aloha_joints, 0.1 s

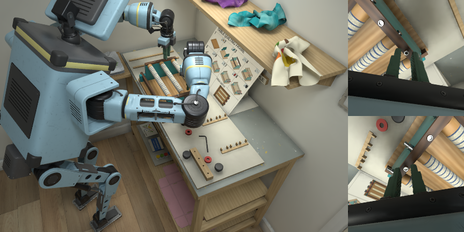R joints 113 51 -72 101 -92 103 -160, 519 -287 160, 0 0 -100, -48 88 0, 20. L joints 131 -3 -105 49 -71 86 158, 620 -8 160, 0 0 -100, 95 32 0, 20. Torso joints 369. Base. Camera -256 -940 992, 50 49 -71, 72 -69 3
[2.294, -0.049, -1.836, 0.847, -1.236, 1.501, 2.754, 0.19, 1.968, 0.896, -1.259, 1.769, -1.604, 1.798, -2.787, 0.18, 0.369, 0.000, 0.000, 0.000]

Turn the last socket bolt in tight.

[2.284, -0.046, -1.840, 0.853, -1.242, 1.489, 2.757, 0.19, 1.955, 0.899, -1.264, 1.773, -1.614, 1.783, -2.788, 0.18, 0.369, 0.000, 0.000, 0.000]
